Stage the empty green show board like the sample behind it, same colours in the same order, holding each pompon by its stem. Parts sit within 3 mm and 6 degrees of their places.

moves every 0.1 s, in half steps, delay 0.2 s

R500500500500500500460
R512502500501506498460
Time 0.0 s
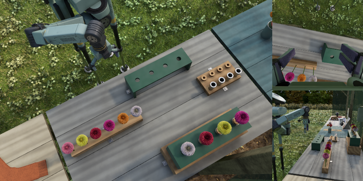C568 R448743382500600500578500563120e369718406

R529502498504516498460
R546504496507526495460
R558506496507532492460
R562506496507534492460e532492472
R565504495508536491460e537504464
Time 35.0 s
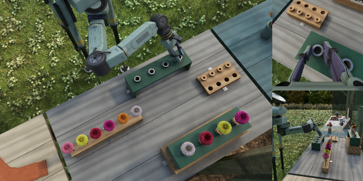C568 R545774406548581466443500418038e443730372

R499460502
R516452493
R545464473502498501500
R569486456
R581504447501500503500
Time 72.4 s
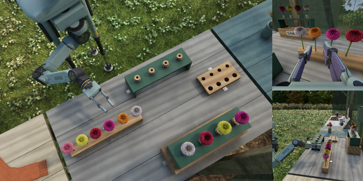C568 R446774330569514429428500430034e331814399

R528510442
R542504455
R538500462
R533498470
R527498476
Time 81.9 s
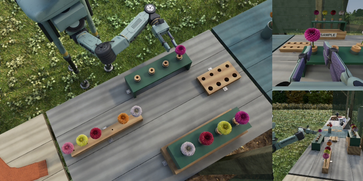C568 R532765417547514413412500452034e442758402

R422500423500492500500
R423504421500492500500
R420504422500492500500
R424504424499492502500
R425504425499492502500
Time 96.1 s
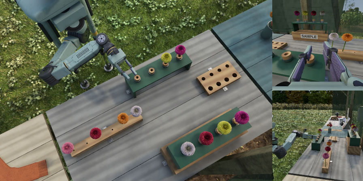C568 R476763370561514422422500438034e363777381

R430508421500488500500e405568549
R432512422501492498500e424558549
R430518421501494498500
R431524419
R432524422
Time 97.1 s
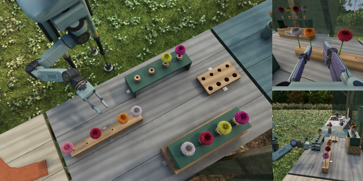C568 R438773328570514429429500430034e323805405

R443528422
R471520426
R511510437
R537504447
R542502459
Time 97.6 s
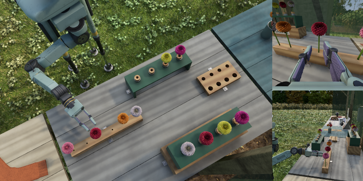C568 R426780306570514430429500430034e323807406

R534500469e529486470
R531498474
R523498481
hold
hold
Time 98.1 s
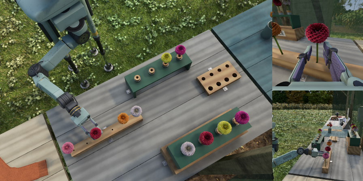C568 R434780298570514430429500430034e329804399

hold
hold
R500500500500500500473
hold
hold
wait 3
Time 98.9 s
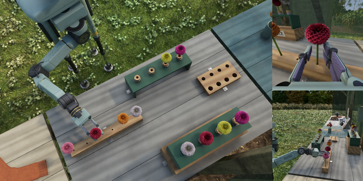C568 R435780297569514429429500430034e331804398

hold
hold
hold
hold
hold
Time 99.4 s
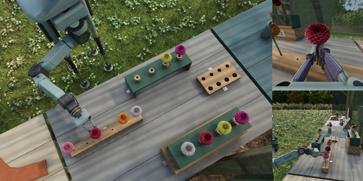C568 R435780297569514429429500430004e331804398

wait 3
R500472500
R500440500
R502416501
R502408501
R501406505
R499406513
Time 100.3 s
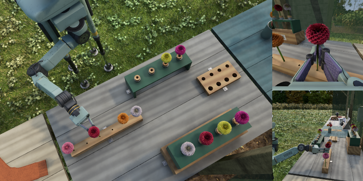C568 R435766297570514429429500430004e332794396

R502418540e493444512
R506436566
R513454586
R521474593500502500500
R537486593500504500500
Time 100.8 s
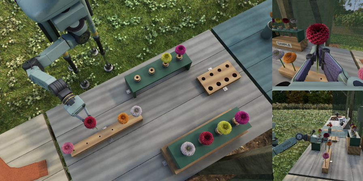C568 R436745308569514429429500430004e330781399

R554492591500506500500
R567496580500508500500
R575500575500508500500
R575500570500508500500
R576500573500508500500e554450478
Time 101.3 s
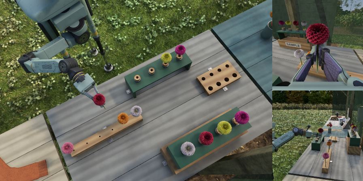C568 R450742331565514425425500434004e333772399

R576500573500508500500e561442482
R576500573500508500500e578460468
R577502571502510501500e596478456
R575502570502510501500e608486456
R577500574500510500500e621492458
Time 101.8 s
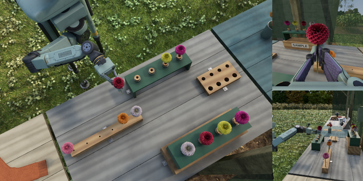C568 R471742351559514420420500440004e352762391

R574500572500510500500e623486471
R576500573500508500500e627482483
R576498573499508502500e628480494
R573504569500510500500e619470510
R568506566500508500500e604464523
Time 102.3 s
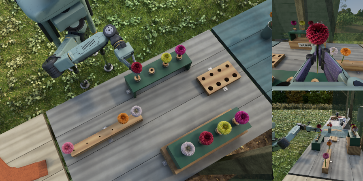C568 R490742369552514416415500447004e378758384

R552512550500504500500
R532516532500502500500
R516512516
hold
hold
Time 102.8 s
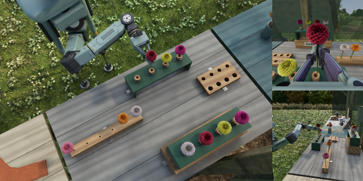C568 R505744383547514413412500453004e403752387

hold
R501514498
R501530498
R501542498
R500546500
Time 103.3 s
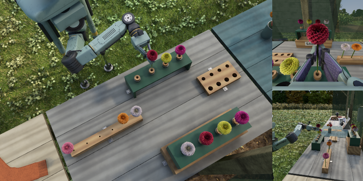C568 R506747384547514413412500452004e403753387

R500556500
R500564500
R500556500
R500538500
R500518500
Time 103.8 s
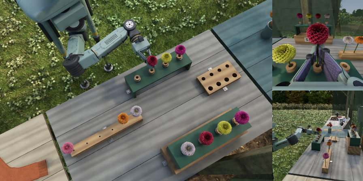C568 R506760384547514413412500452004e404758385

hold
R500500500
hold
R500500500500500500528
hold
hold
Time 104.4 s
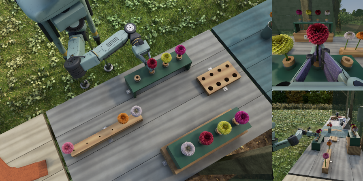C568 R506765384547514413412500452004e404760384

hold
hold
hold
hold
R491500500
